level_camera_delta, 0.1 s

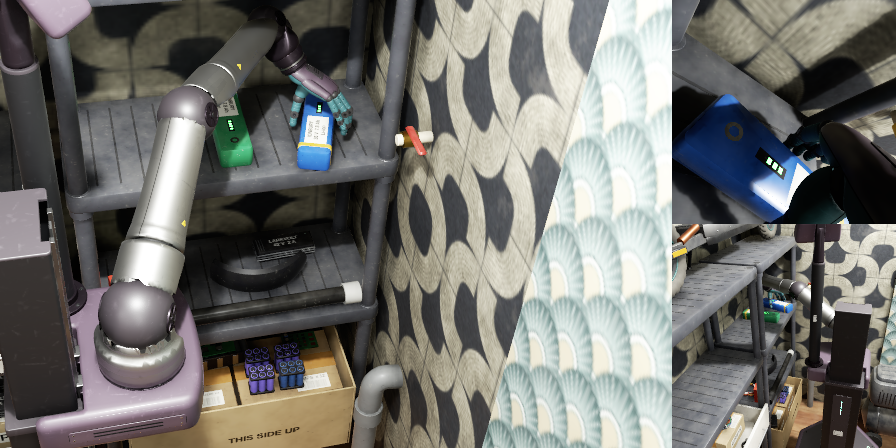R 45 1234 1653, -1 98 -19, 100 0 -5, 89, tips 15 -4 125, 21 98 126, 4 101 125, -13 102 122, -28 101 104. Camera 1706, 5 67 74, 100 -7 0

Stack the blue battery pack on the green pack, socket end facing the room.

R500500500500500500493t500504500i500496500m500495500r500497499l500497501
